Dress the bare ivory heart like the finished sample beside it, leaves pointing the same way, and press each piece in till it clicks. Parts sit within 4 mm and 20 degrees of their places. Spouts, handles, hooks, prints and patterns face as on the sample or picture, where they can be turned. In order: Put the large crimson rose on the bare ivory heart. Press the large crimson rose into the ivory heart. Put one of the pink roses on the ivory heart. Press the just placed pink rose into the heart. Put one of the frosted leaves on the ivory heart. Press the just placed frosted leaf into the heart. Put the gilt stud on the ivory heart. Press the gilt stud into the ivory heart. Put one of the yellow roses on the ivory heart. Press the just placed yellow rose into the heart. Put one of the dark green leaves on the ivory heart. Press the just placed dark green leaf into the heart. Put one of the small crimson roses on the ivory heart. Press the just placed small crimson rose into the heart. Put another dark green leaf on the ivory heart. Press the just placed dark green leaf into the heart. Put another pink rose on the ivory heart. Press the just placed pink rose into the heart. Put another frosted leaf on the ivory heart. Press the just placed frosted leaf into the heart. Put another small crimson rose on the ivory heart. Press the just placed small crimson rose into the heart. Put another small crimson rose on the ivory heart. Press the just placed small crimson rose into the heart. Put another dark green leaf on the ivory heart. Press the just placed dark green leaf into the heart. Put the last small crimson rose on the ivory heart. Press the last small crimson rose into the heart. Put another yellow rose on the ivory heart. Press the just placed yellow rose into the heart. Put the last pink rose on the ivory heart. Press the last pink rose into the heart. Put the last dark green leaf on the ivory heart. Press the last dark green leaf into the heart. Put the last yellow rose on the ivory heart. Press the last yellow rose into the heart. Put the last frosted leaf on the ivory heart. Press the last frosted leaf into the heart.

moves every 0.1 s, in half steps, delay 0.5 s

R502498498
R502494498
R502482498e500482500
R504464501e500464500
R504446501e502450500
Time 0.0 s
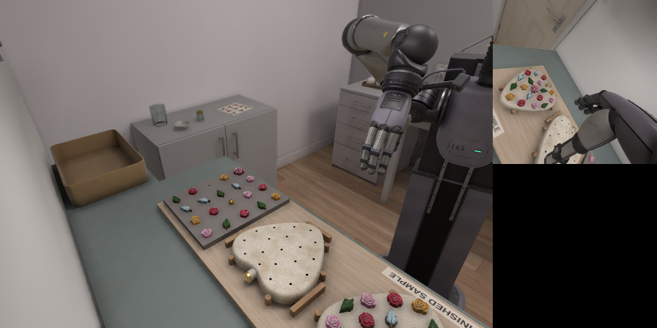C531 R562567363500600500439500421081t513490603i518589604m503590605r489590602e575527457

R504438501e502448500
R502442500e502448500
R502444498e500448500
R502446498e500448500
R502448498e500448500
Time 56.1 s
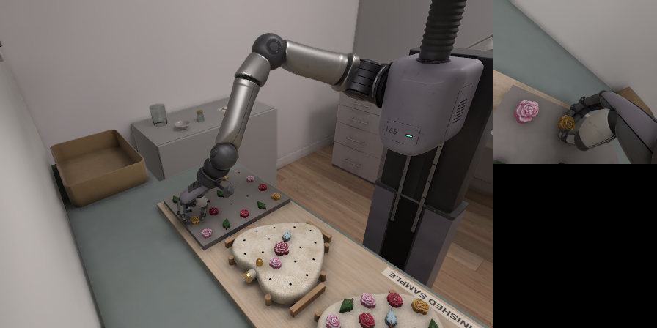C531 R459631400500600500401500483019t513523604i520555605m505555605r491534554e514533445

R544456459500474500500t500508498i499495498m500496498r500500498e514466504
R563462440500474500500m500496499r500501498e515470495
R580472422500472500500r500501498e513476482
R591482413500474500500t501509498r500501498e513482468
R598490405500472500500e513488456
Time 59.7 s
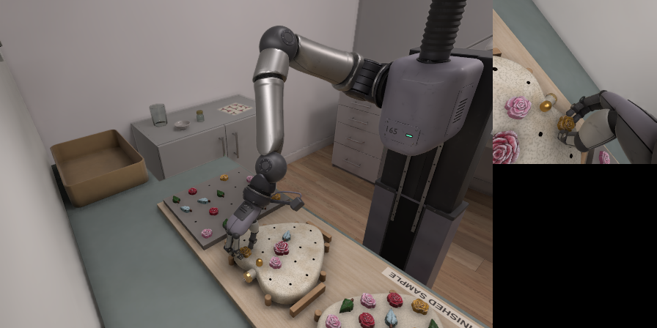C531 R494626366500600500422500437024t513520604i520556605m505557605r491535547e519527432

R485502486
R494510491r500500503
R499514497
R503518499
R503522499
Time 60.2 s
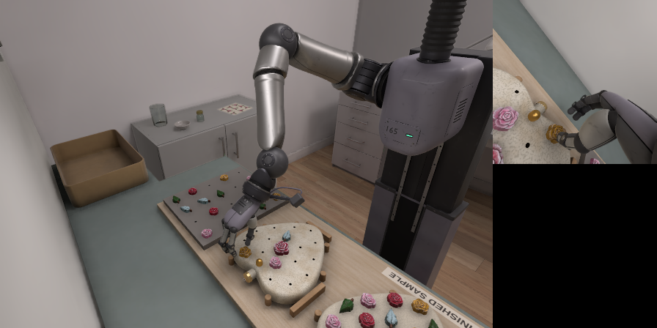C531 R491621364492600494423490437032t512517604i520562605m505562605r492534552e519526434

R502526501
R500526500502500501500t501499501
hold
Rt502497502
Rt502496502
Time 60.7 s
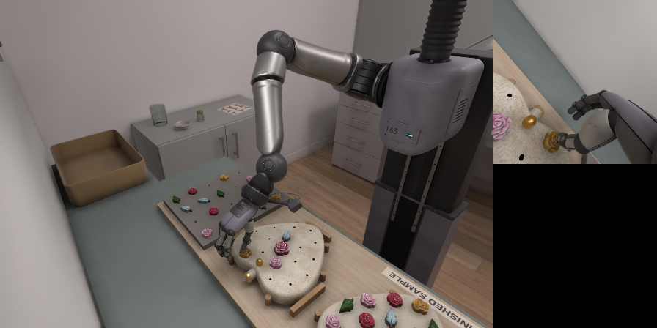C531 R489623362489599490423485438032t512517604i520562605m505562605r492534555e517530435

hold
R497524498503500499500t502499501i500497500m501497500
R497512498512500488500t501502500i500498500m500498500e508494484
R495496497518500478500t502507499i499496500m500496499r500500498e530462462
R487484502517500480500t501513497i499494499m500494498
R481476512t500498501i500499500m500499500r500500501
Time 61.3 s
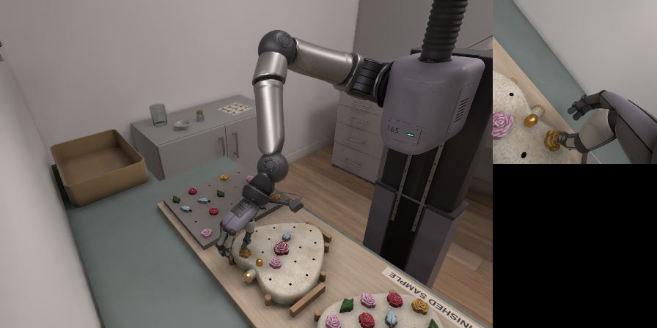C531 R490623363489599491423485438030t512519604i520562605m505562605r492534556e517530434

R471478536i500502500m500502501r500500501
R459488559
R441494577
R430498588500502500500e483500562
R423498596e487500560
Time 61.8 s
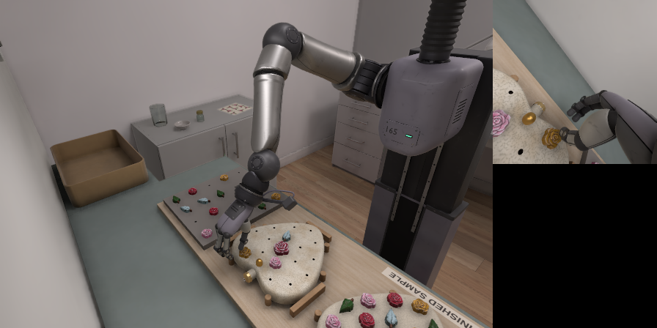C531 R488622363500600500422500437017t513527603i519557605m505557604r492534554e521526429

R422498600
R424498601
R423498599
R423498599
R423498599500502500500
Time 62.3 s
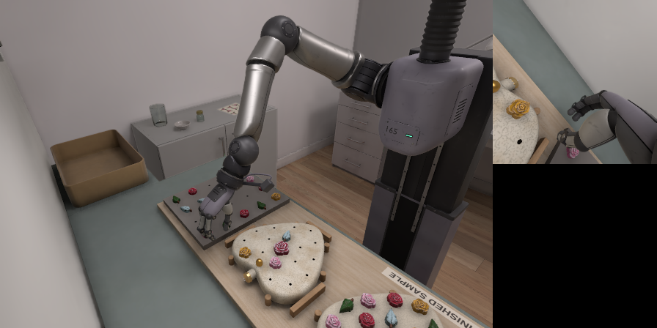C531 R477620377500600500422500438028t513519605i519560605m505560605r492534555e520523437

R422502600
R422506600
R428512594
R436518585
R452522567
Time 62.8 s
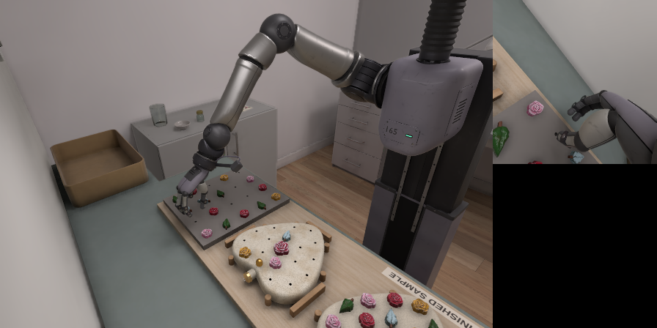C531 R460620400500600500422500438028t513519605i519560605m505560605r492534555e519522442

R466524547502502501500
R481518528e488530504
Re494516499
hold
hold
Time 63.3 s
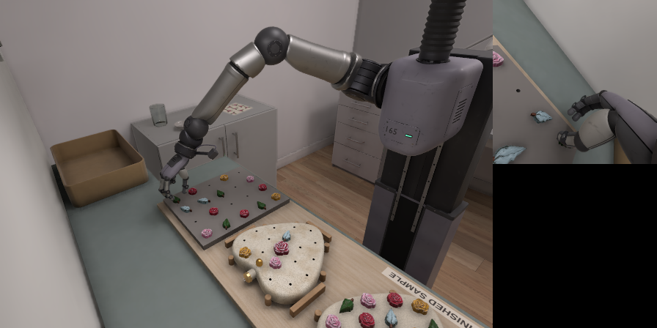C531 R444623420501600500421500438028t513519605i519560605m505560605r492534555e516529443

hold
R504512498
R504524498
R504526498
R503520499t500506500i500497500m500496500
R503512499t500507500i500491500m500495500
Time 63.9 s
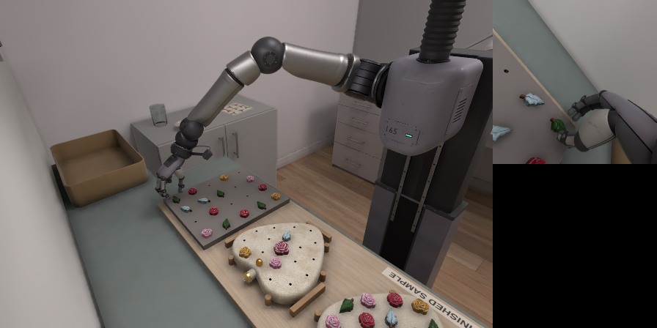C531 R440626425500600500421501439028t513519605i519560605m505560605r492534555e513535445

Ri500495500m500495500
Rt500505500i500496500m500495500
Rt500502499i501500500m500499500
Rt500506498i500497499m500498499
Rt501511496i499494498m500497498r500500497
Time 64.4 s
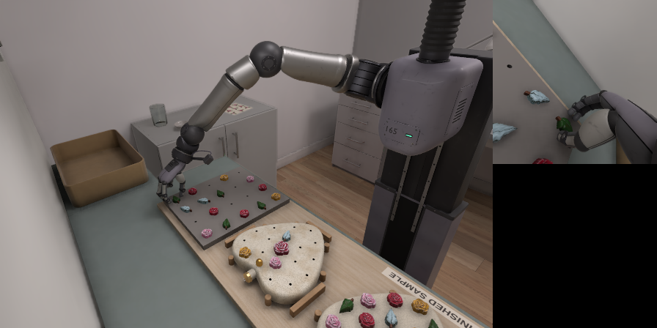C531 R440630425500600500421501439027t513520605i519559605m505559605r492534555e513537445

R501492498t501514496i499492498m500495498
R503482499499498502500
R503470499499490502500r500500498
R503462499500480500500t502510497r500500498
R510456495500468500500t502507498i498494498m500497499r500500498
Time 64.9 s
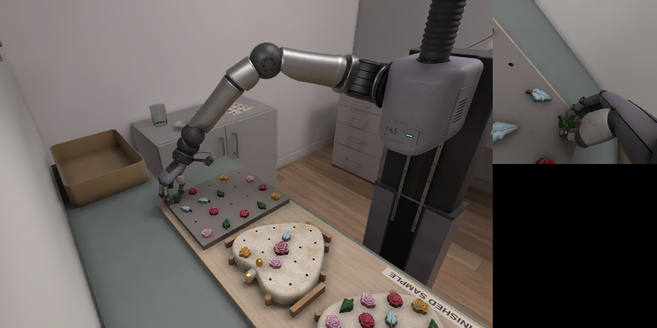C531 R440631425500600500421501439015t513526604i520554605m505553605r492534555e512538446

R520454486500460500500r500500498
R535456477500456500500r500500498e511470502
R549462469500454500500m500498499r500501498e513466498
R564472460500454500500
R573482453500454500500
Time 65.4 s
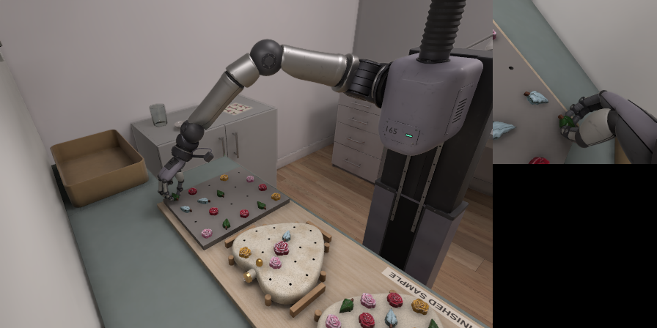C531 R440627425500600500424500435012t512528604i520553605m505552605r492534551e513536446

R580490450500454500500r500501499
R580494450500454500500
R581496448500454500500
R581498448500454500500
R581498448501454498500e510484483
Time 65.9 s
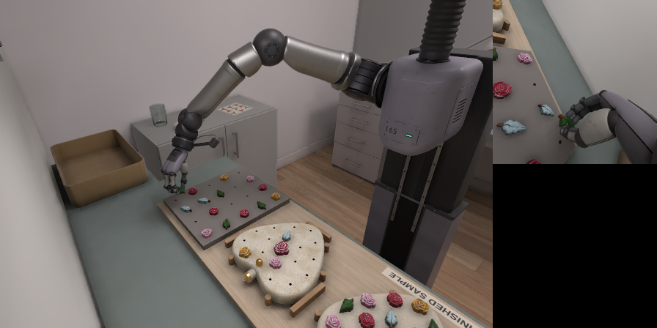C531 R448619420500600500448500414013t513527604i519554605m505552604r492535549e515529447

R580498450501454498500e510486476
R581498448498454499500e511486474
R581498448498454499500e510488476
R580498450500454500500
R580498450500454500500
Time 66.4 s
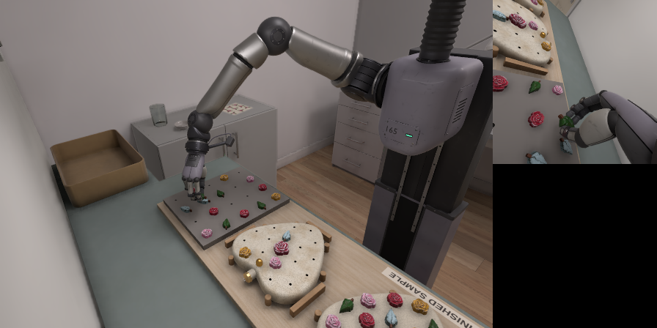C531 R464618409499600500481500402013t513527604i519554605m505552604r492536548e518523447

R580498450500454500500t500508498i500493498r500501499
R578498449500454500500
R573498453501454498500
R565500458500454500500
R550506467500460500500e507506465
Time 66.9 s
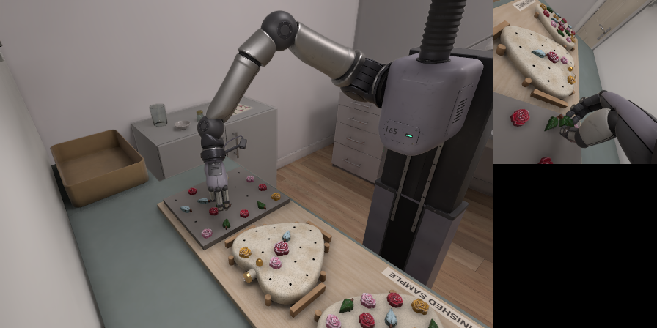C531 R482618398500600500516500401013t513527604i519554605m505552604r492536548e520520442

R537510478500468500500e503510469
R522508487500480500500
R510504495
hold
hold
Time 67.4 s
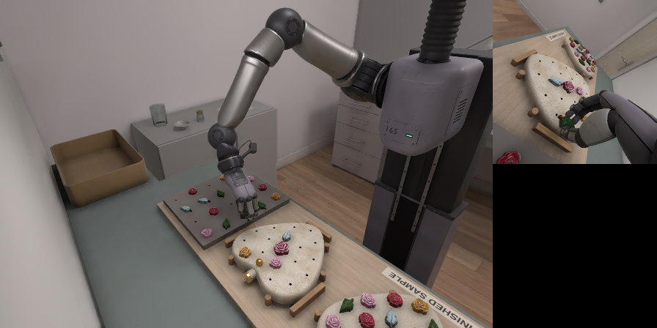C531 R497618387500600500549500413013t512527604i520553605m505552604r492537547e523519435

R503508499
R503520499
R503522499
R503520499
R501514498500500500500
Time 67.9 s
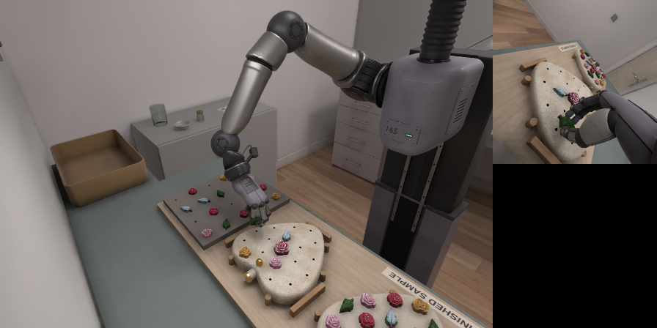C531 R502620385500600500561500421013t512527604i520553605m505552604r492537547e523520431

R503514499t502508497
hold
hold
hold
hold
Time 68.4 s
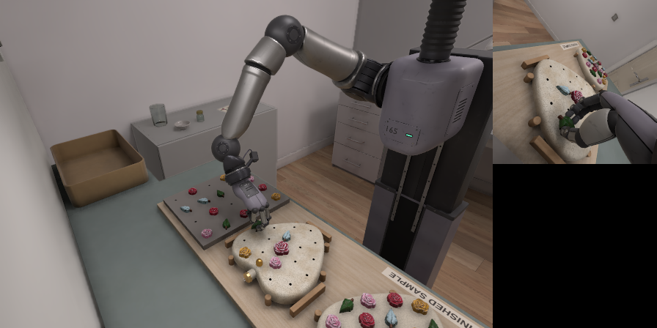C531 R502623385500600500561500421013t512527604i520553605m505552604r492537547e522522431

R503504499t501504499i499497499m500499500
R501508498t500500501i500499500m500500501
Rt500499500i500502500m500502500
Rt500498500i500503500m500503500
Rt500498500i500503500
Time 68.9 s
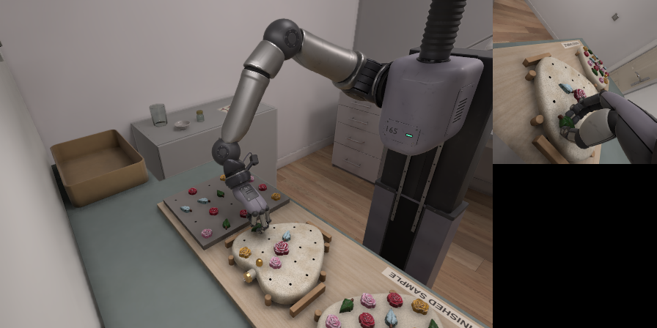C531 R502625385500600500561500421013t513527604i520553605m505552604r492537547e521524430

R504496500t500498500m500502500
R503486502t500498500m500502500r500498503
R503476499498500499500t500496500i500503500m500504500r500499504
R505474491493500493500t500493500i500505500m500506500r500499504
R510476483486500489500r500499505
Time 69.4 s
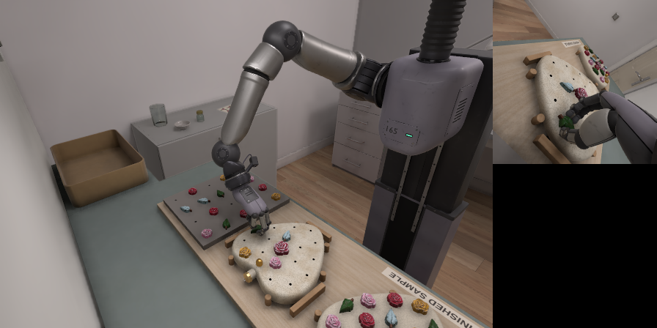C531 R502626384500600500561500421017t513525604i520555605m505554605r492537547e521525430

R515486476482500487500i499503500m500504500r500499504
R516494474484500488500r500499504
R512502480489500491500
R507508488
R505514496
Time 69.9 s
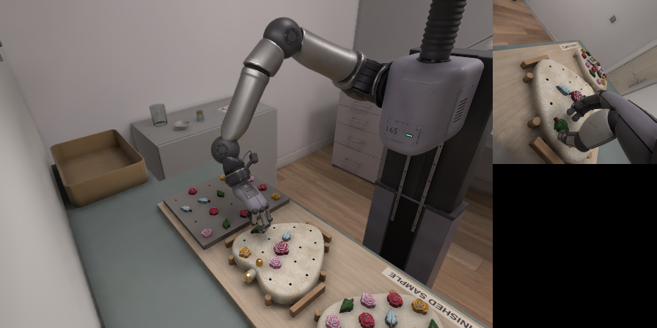C531 R502623384502600497561497421028t512519604i521560605m505560605r492535551e521523431

R503518499
R503522499
R503526499e496518491
R503526499t500499501
hold
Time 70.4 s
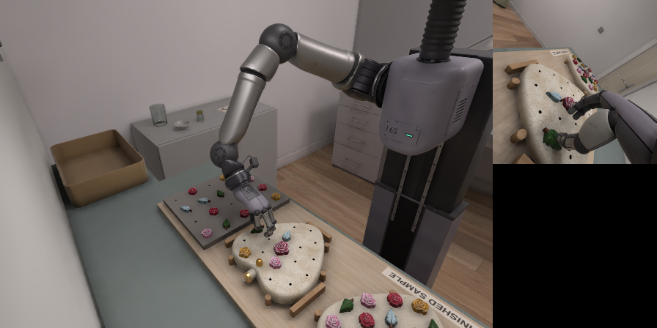C531 R505623379509599489561485422033t512517604i520562605m505562605r492534555e519526434

Rt500498501
Rt500497501
hold
R504522498501498498500t500496502
R506504494512498507500
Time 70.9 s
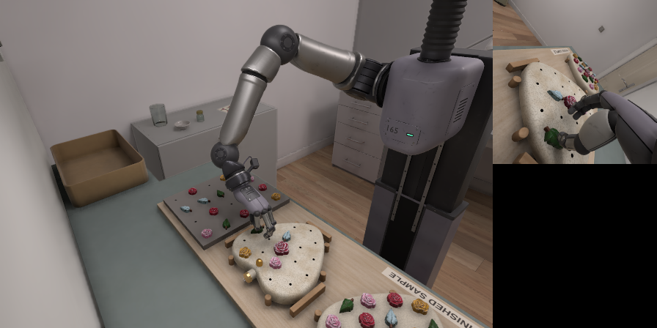C531 R505623380508599489560486422031t512518604i520562605m505562605r492534555e519527433

R505486496521500515500
R496480502519504514500t501495501
R482476517511508509500t501498500
R464482536503512502500t500501499
R444490553500516500500
R427496566500518500500e480510537
